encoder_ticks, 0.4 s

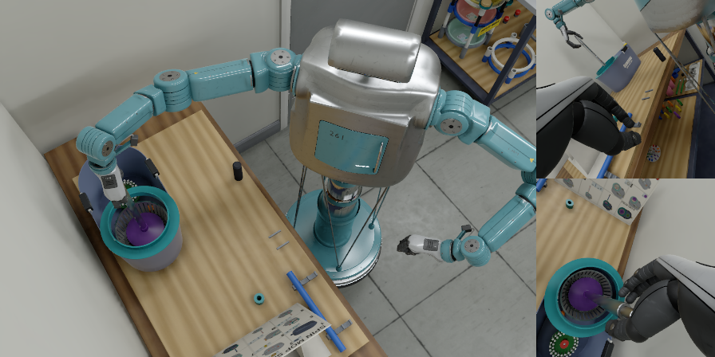R joints 96 61 -69 53 79 -101 -38, 459 -561 456, -38 -28 -88, 79 41 -46, 38, tips 15 20 124, 21 73 125, 4 73 125. L joints 12 72 -40 110 125 -49 -88, 300 241 208, 1 -34 -94, -7 94 -34, 2, tips 15 -34 124, 16 -59 125, 6 -44 74. Torso joints 466. Base. Camera 956 50 1775, -43 -16 -89, -31 95 -2
3136,2736,1267,2651,2948,901,1610,38,15,20,124,21,73,125,4,73,125,2189,2872,1592,3297,3469,1485,1051,2,15,-34,124,16,-59,125,6,-44,74,466,0,0,2048

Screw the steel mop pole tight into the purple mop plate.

3138,2741,1256,2655,3025,856,1129,38,15,20,124,21,73,125,4,73,125,2189,2870,1591,3293,3468,1484,1049,2,15,-35,124,15,-59,125,6,-44,74,467,0,0,2048
